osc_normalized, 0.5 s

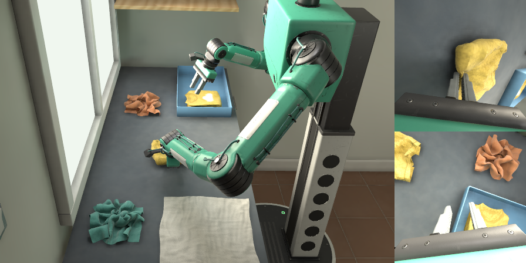R 394 -304 944, 42 0 -91, 46 -86 21, 36. L 488 38 804, 2 -57 -82, 5 -82 57, 7. Base. Camera 460 1300 1782, -4 -83 -55, -100 3 3

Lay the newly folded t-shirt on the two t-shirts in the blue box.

[0.000, -0.002, 0.000, 0.000, 0.000, 0.000, 0.34, 0.003, -0.028, 0.180, 0.067, -0.005, 0.001, 0.87, 0.000, 0.000, 0.000]
